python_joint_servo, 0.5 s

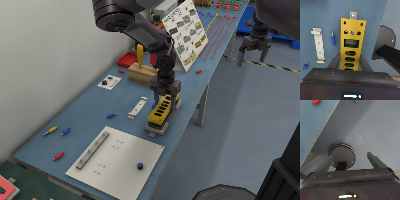R joints -9 1 -5 102 -5 -93 10, 403 -186 935, 0 0 -100, 0 -100 0, 110. L joints 48 49 -97 89 -49 -26 77, 357 244 845, 0 0 -100, -71 -71 0, 57. Torso joints 944. Base. Camera -353 550 1493, 74 -25 -63, -33 -94 -1
right.servo_j([-0.160, 0.010, -0.092, 1.785, -0.082, -1.625, 0.174])
right.gripper.move(0.110)
left.servo_j([0.832, 0.857, -1.686, 1.562, -0.848, -0.454, 1.349])
left.gripper.move(0.057)
torso.move(0.944)
base.move(0.000, 0.000, 0.000)

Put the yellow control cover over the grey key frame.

left.servo_j([0.814, 0.830, -1.691, 1.512, -0.820, -0.446, 1.326])
left.gripper.move(0.048)
